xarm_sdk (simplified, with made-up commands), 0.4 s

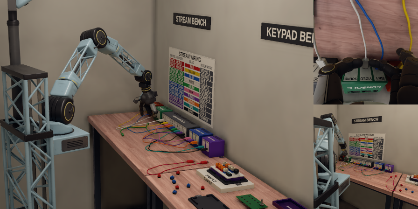R 847 310 42, 27 4 -96, 16 98 9, 14, tips 0 -20 157, 30 94 176, 0 17 160, -30 95 176. Base. Camera -898 -2159 818, 57 79 -23, 81 -58 1
arm.set_servo_cartesian([847.0, 310.5, 42.3, 174.9, 15.2, 169.1])
arm.set_gripper_position(76)
arm.move_thumb(0.0, -19.7, 157.4)
arm.move_index(30.3, 93.7, 175.6)
arm.move_middle(0.0, 17.2, 160.1)
arm.move_ring(-30.3, 95.2, 176.0)
base.move(0.0, 0.0, 0.0)

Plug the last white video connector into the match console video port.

arm.set_servo_cartesian([842.6, 313.5, 42.2, 175.3, 13.1, 168.4])
arm.set_gripper_position(98)
arm.move_thumb(0.0, -22.1, 157.4)
arm.move_index(30.3, 119.1, 161.6)
arm.move_middle(0.0, 19.9, 160.1)
arm.move_ring(-30.3, 115.7, 164.1)
base.move(-0.1, 0.0, 0.0)
